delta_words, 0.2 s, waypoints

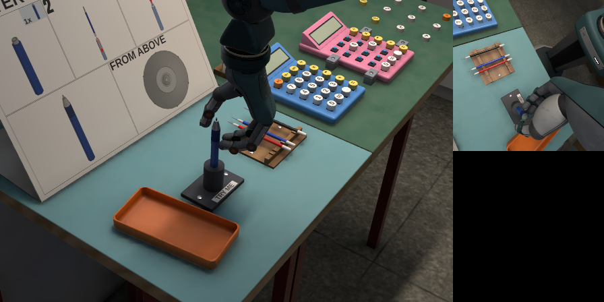R 19 616 806, -58 79 17, 76 61 -22, 26, tips 15 27 124, 21 67 125, 4 67 125. Camera 735, 3 63 78, 100 -5 0

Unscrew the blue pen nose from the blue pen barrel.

R away 1 ccw 1 close 1t500502500i500498500m500498500
